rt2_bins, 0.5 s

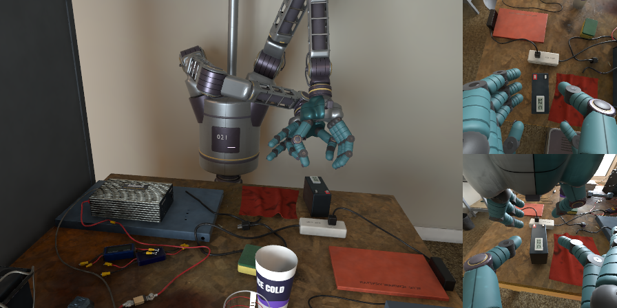R 589 406 178, 91 12 -39, 13 -99 0, 92, tips 0 -62 232, 37 164 207, 0 59 234, -37 164 207. L 694 427 199, 52 7 -85, 14 -99 0, 91, tips 0 61 232, 37 -59 234, 0 -59 234, -37 -59 234. Camera 1877 241 666, -92 -11 -37, -13 99 2

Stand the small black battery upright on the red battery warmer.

0 128 128 96 128 128 128 139 128 128 128 128 128 128 128 128 128 128 128 128 128 129 95 128 128 128 139 128 128 128 128 128 128 128 128 128 128 128 128
